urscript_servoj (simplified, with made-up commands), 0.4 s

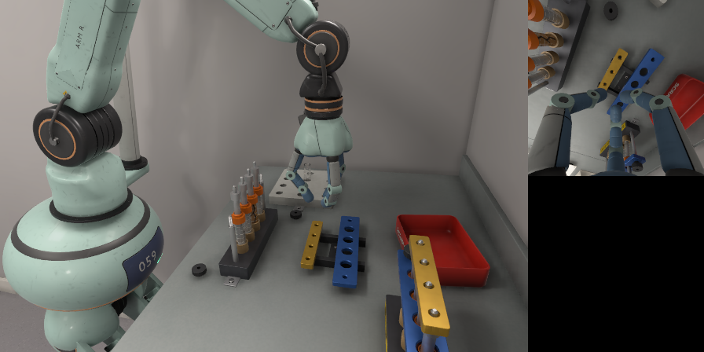R joints -1 17 104 0 51 1, 451 7 118, -1 1 -100, 100 -2 -1, 20, tips 0 -23 145, 13 8 144, -13 8 144. Torso joints 255. Base. Camera 511 -525 406, -27 87 -41, 96 26 -7
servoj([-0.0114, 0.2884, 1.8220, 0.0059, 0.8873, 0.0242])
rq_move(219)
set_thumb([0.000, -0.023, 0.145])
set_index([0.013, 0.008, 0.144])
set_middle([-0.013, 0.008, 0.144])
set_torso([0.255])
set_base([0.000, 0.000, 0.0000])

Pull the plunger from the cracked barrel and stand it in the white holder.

servoj([-0.0373, 0.0076, 2.0039, 0.0043, 0.9861, 0.0518])
rq_move(216)
set_thumb([0.000, -0.022, 0.146])
set_index([0.019, 0.011, 0.146])
set_middle([-0.019, 0.011, 0.146])
set_base([0.000, 0.000, -0.0001])
